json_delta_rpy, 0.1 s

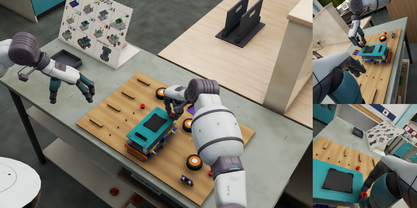R 873 -32 890, 1 6 -100, 35 94 6, 4, tips 18 40 154, 26 73 155, 9 56 87. L 637 259 985, 0 0 -100, -71 70 0, 113, tips 21 9 153, 34 -124 155, 9 -125 155. Base. Camera 111 -545 1905, 54 42 -72, 61 -79 0

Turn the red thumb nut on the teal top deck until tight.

{"right": {"grip": 0.00, "thumb": {"thumb_x": -0.5, "thumb_y": -5.7, "thumb_z": 1.5}, "index": {"index_x": -1.9, "index_y": 6.1, "index_z": 1.7}}}
